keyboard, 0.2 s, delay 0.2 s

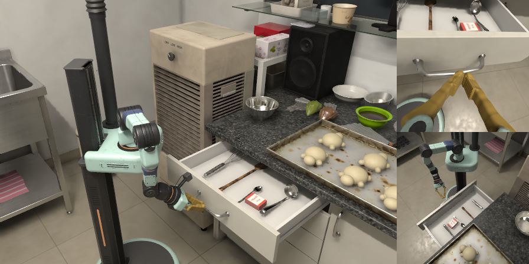R 3 866 956, 74 62 27, 32 4 -95, 0. Camera 1593, 0 50 87, 100 0 0

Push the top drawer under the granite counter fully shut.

> f1
